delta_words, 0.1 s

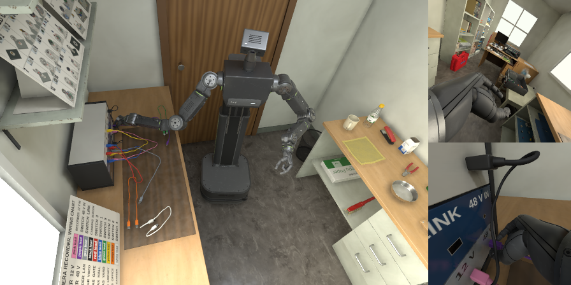R -565 1224 1152, -66 73 -18, -27 -1 96, 11, tips 14 23 104, 13 56 105, 6 37 58, -8 34 52, -18 33 47. L 437 1080 748, -73 37 -57, -65 -11 75, 13, tips 13 -21 104, 13 -57 105, 5 -36 63, -8 -34 55, -18 -33 50. Base. Camera 1282, 6 76 65, 100 -8 0

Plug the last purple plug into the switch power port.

R right 4 up 4 away 1 open 1t499500500i500500500m499501502r500500502l500500502 L right 0 tipaway 0 open 1i500500500m500499499r500500500l500500499 B500500500
